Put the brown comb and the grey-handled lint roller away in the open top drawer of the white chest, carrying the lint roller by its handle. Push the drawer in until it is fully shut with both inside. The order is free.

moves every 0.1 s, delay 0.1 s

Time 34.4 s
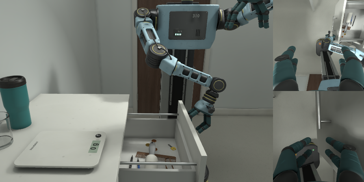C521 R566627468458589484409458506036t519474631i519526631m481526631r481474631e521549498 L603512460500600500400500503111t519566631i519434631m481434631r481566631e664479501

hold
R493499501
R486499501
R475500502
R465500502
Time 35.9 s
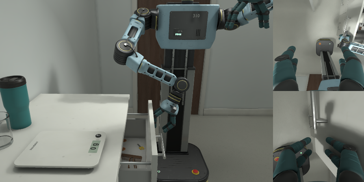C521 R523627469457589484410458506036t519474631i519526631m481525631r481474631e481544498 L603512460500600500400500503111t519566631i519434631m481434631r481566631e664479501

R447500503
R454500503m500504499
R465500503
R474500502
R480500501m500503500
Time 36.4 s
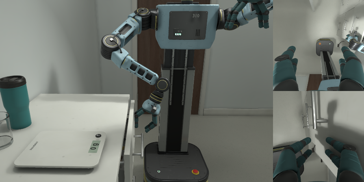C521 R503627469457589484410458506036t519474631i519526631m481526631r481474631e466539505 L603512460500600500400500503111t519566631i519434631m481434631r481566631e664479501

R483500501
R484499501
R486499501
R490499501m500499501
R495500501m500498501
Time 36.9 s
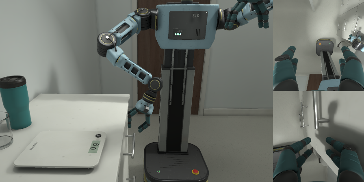C521 R496627470457589484410458506036t519474631i519526631m481529631r481474631e462537508 L603512460500600500400500503111t519566631i519434631m481434631r481566631e664479501

Rm500498500
hold
Rm500499500
hold
R504498500t500488500i500512500m500513500r500488500
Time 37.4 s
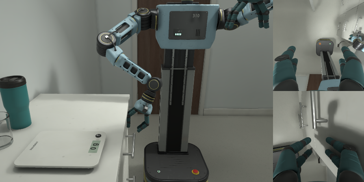C521 R495627470457589484410457506036t519474631i519526631m481526631r481474631e461537508 L603512460500600500400500502111t519566631i519434631m481434631r481566631e664479501

R516493500t500483500i500517500m500522499r500483500
R530487500m500523499
R543482500t500493500m500519498
R548480499m500503500
R546481499m500496501
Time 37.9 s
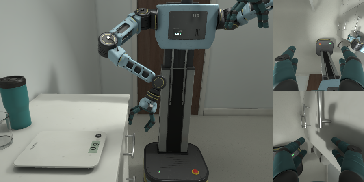C521 R501624469457589484410458506067t519458631i519541631m481545631r481459631e465538505 L603512460500600500400500503111t519566631i519434631m481434631r481566631e664479501

R535485500m500494501
R521491501
hold
hold
Rm500499500
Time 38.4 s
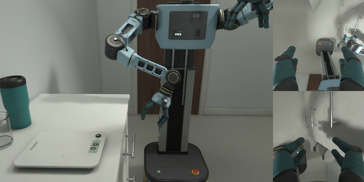C521 R516618469457589484410458506070t519457631i519543631m481544631r481457631e473539500 L603512460500600500400500503111t519566631i519434631m481434631r481566631e664479501

hold
hold
hold
hold
hold
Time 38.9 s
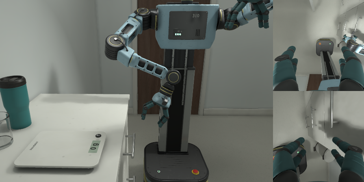C521 R516618469458589484409458506070t519457631i519543631m481543631r481457631e473539500 L603512460500600500400500503111t519566631i519434631m481434631r481566631e664479501

hold
hold
hold
hold
hold
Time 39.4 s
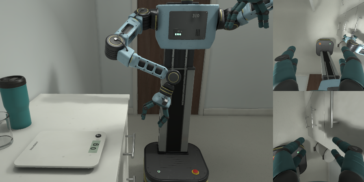C521 R516618469458589484409458506070t519457631i519543631m481543631r481457631e473539500 L603512460500600500400500503111t519566631i519434631m481434631r481566631e664479501

done
